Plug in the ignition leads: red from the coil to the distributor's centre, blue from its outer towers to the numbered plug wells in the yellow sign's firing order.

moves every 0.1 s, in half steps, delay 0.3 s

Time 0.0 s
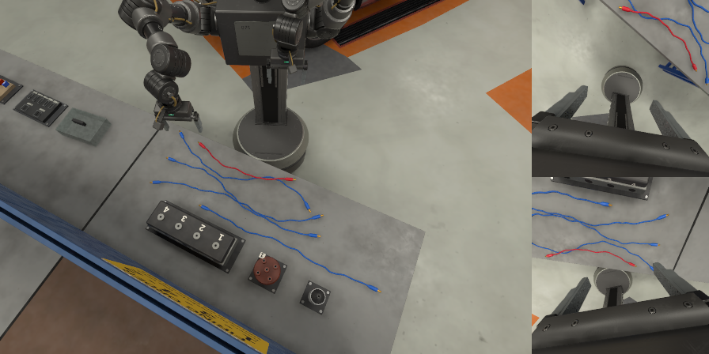C565 R421713393500600500400500507110e401642453 L512708440500600500400500507110e570620471

hold
R500496500 L500496500
R500488500e500488500 L500488500e500488500
R500474500e498474500 L500474500e500474500
R500462500e498460500 L500462502e500460498
R500452502e502454500 L500452502e500454500
R500442502e506448503 L500442500e501452506
R500446500e506452501 L502446500e501454506
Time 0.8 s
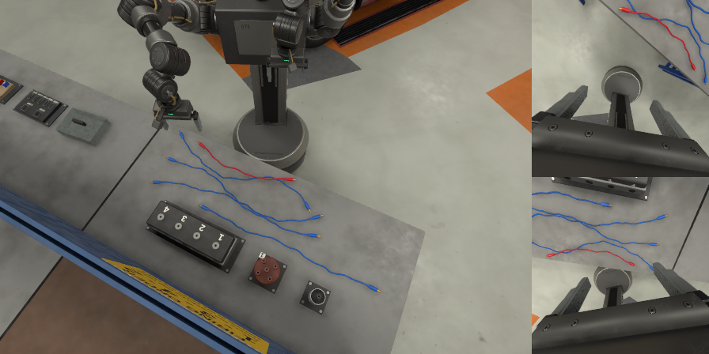C565 R421709392500600500400500507110e401638453 L512704440500600500400500507110e570615471

R502452500e502456500 L502452500e500454502
R502458500e500456498 L500458500e500456498
R500456500e500456500 L498456500e500456498
R498456500e500456500 L500456500e500456500
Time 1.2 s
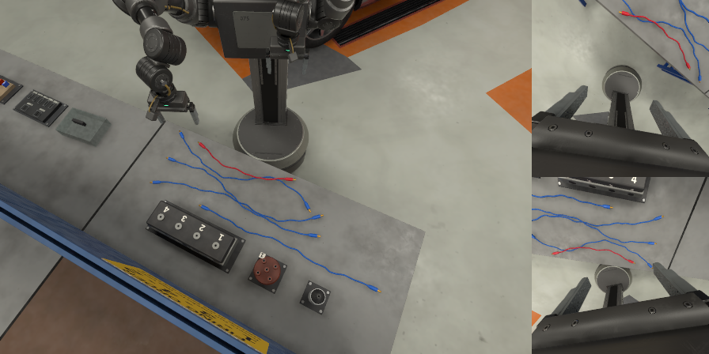C565 R420699393500600500400500507110e402628453 L512694440500600500400500507110e570606472

R500454500e500456500 L500454500e500456502
R500458500e498456500 L500458500e500456500
R502456500e500456500 L500456500e500456500
R500456500e500456500 L500458500e500456498
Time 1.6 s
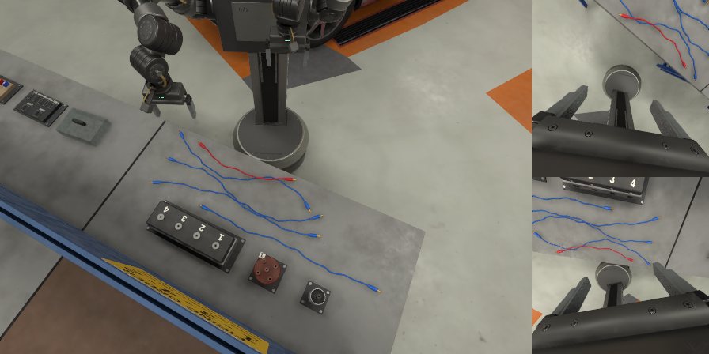C565 R420690392500600500400500507110e402619453 L512685440500600500400500507110e570597472

R500456500e500456500 L500456500e500456500
R500456500e500456500 L500456502e500456500
R500456502e498456500 L500454502e500456500
R500458502e498456500 L500458500e500456498
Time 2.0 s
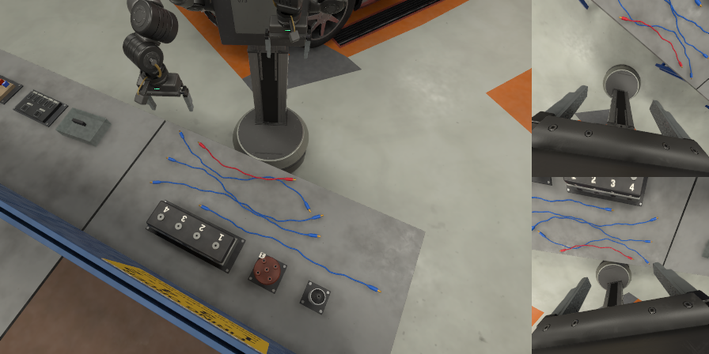C565 R421681392500600500400500507110e402610453 L512676440500600500400500507110e570588472

R500466500e492460499 L500468500e499458494
R500478500e492472497 L500480500e499470494
Re496488497
hold
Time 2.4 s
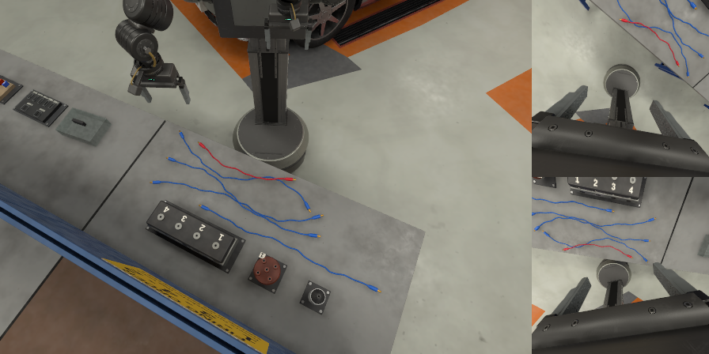C565 R421672393500600500400500507110e402601453 L512667440500600500400500507110e570579471

hold
hold
hold
hold
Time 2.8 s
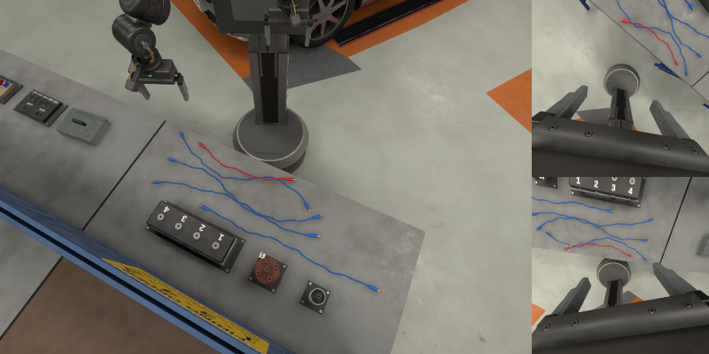C565 R420671392500600500400500507110e401600453 L512666440500600500400500507110e570577471

B500500505
B500500516
B500500531
R506500499 L506500501 B500500546
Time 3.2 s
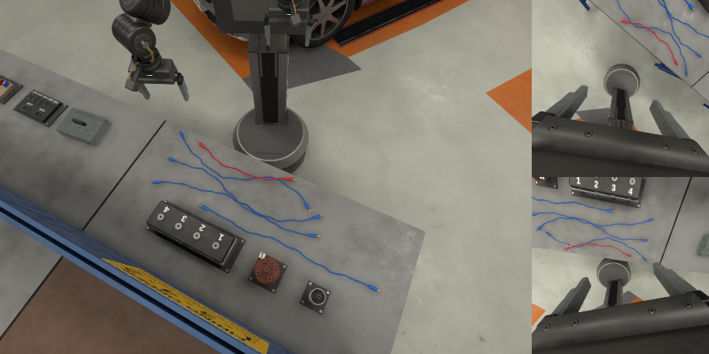C565 R421670393500600500400500507110e401600453 L512666440500600500400500507110e570577471

B500500558
R508498499 B500500567
B500500571
B500500574
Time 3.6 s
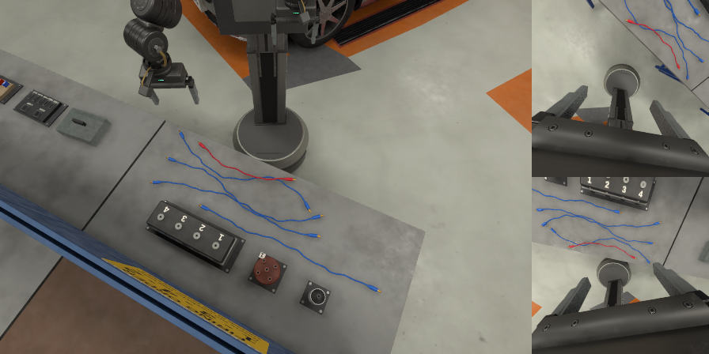C565 R435671386500600500400500496110e412600442 L521666442500600500400500496110e577577481

L500498502 B500500573
L500498502 B500500569
B500500563
B500500553
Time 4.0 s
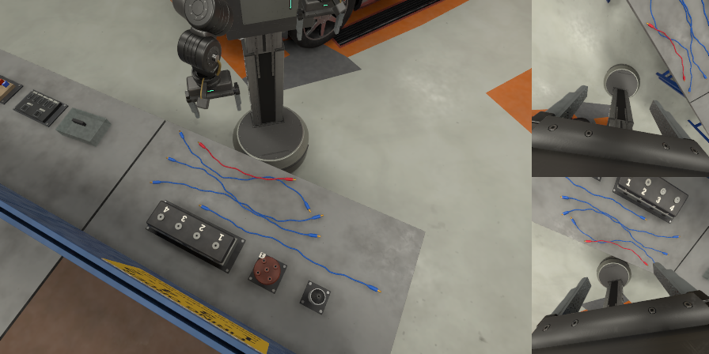C565 R469670377500600500403500475110e434600427 L541666451500600500403500475110e587577501

L498500500 B500500540
B500500527
R494500499 B500500512
R492500499 L494498497 B505500502
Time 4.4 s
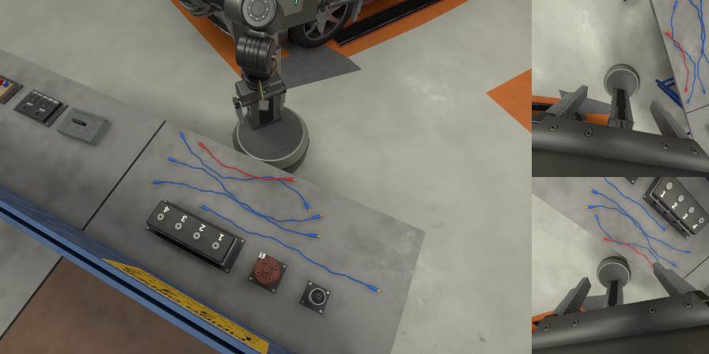C565 R497670376500600500409500459110e452600420 L555666461500600500409500459110e591577517

B513500499
B524500499
B534500500
B544500500
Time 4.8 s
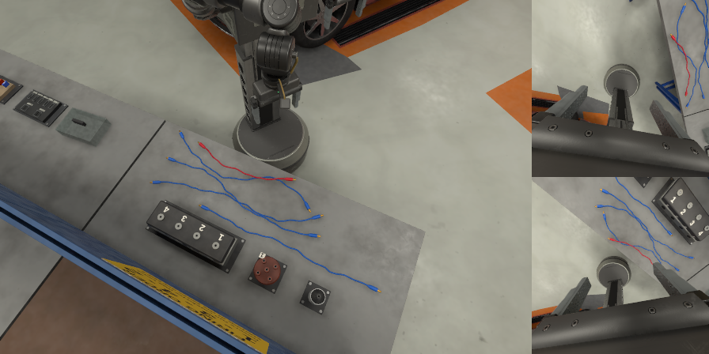C565 R502670376500600500410500456110e455600417 L557665463500600500410500456110e592577517

B551500500
B558500500
B562500500
B566500501
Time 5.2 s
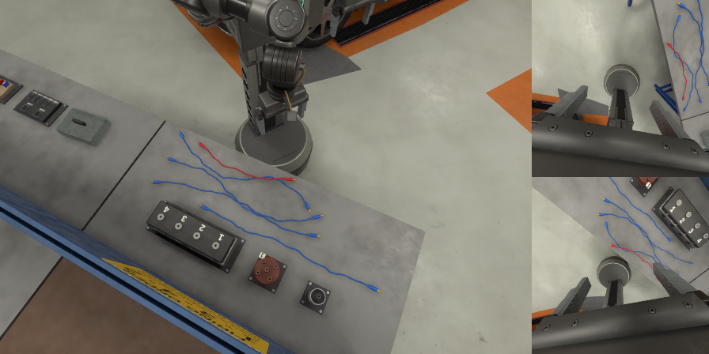C565 R509670362500600500410500456110e463600401 L564665449500600500410500456110e600577501

B568500501
B568500501
B566500500
B564500500
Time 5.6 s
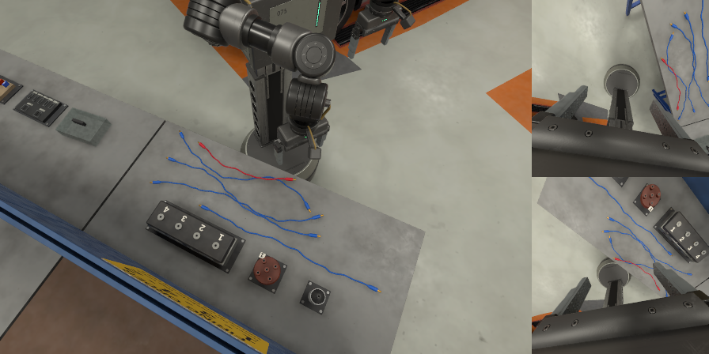C565 R521670337500600500410500456110e475600376 L576665424500600500410500456110e612577477

B559500500
B552500501
B544500500
B535500500
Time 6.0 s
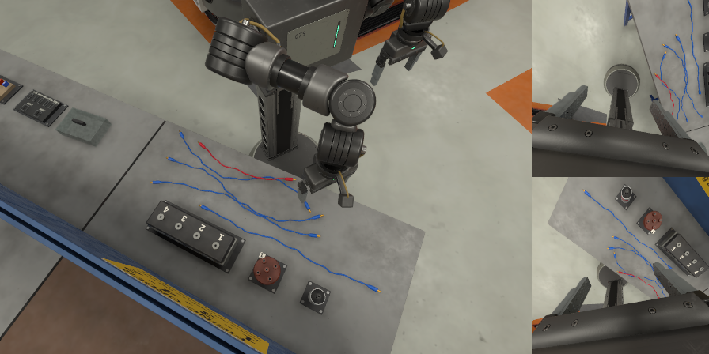C565 R534671312500600500410500455110e488600352 L589666398500600500410500455110e624577452

B526500500
B516500501
B506500499
B500500493
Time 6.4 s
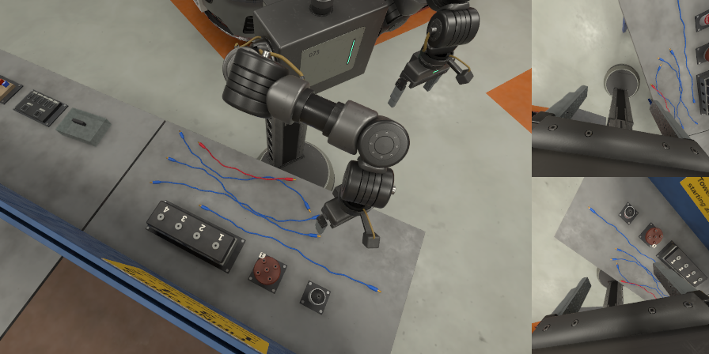C565 R542671295500600500410500455110e495600338 L597666382500600500411500455110e631577438

B499500482
B499500470
R495502495 L497500495 B500500459
R495504493 B500500449
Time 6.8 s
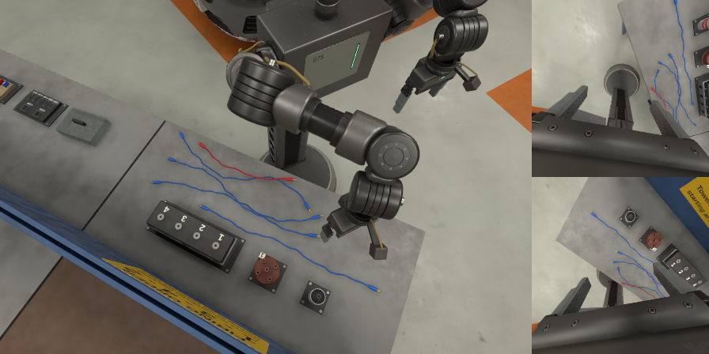C565 R541670294500600500410500456110e493600337 L597665380500600500410500456110e632577435

B500500441
R496500501 L496500499 B500500434
B500500428
B500500423
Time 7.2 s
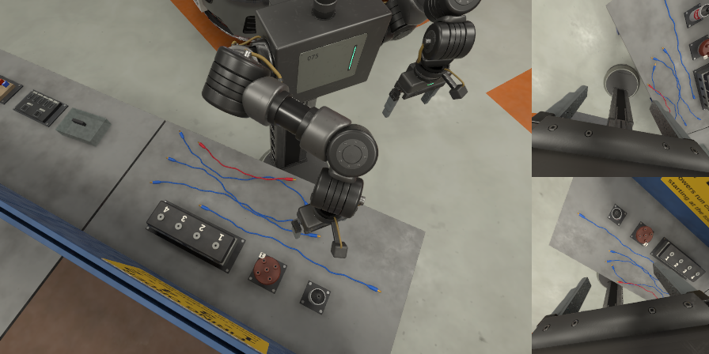C565 R521671294500600500405500468110e477600344 L587666372500600500405500468110e628577421

L498500502 B500500420
R498500500 B500500419
B500500419
B500500422
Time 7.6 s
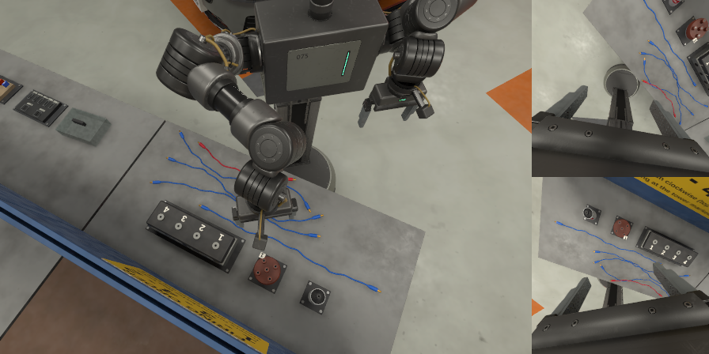C565 R487670300500600500401500489110e454600359 L569665362500600500401500489110e619577400

B500500426
B500500431
R504498501 B500500438
B500500448
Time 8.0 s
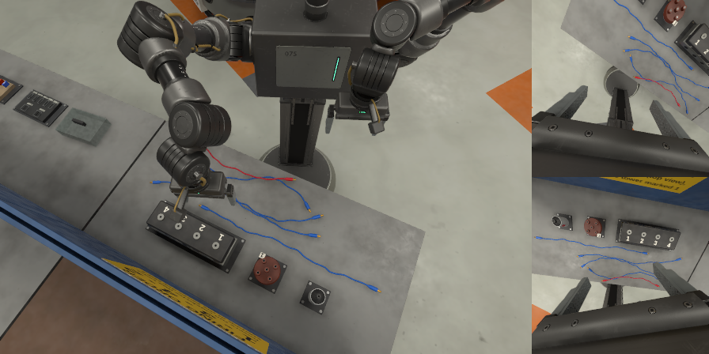C565 R452671315500600500401500513110e434600379 L546666356500600500401500513110e604577381

L504500499 B500500456
R504500499 B500500467
B500500477
B500500489
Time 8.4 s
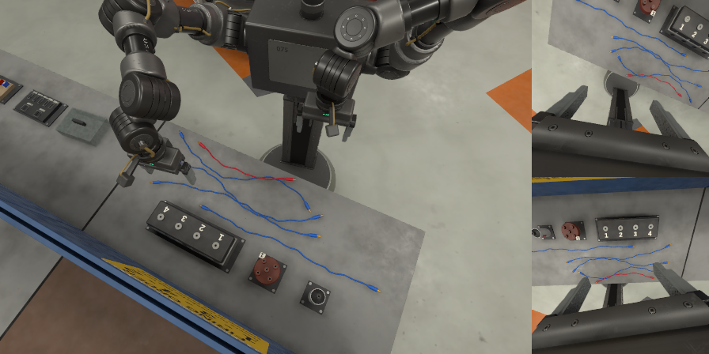C565 R429670331500600500405500530110e424600396 L529666355500600500405500530110e592577371

R505498497 L504500501
L504500499
R502500498
hold
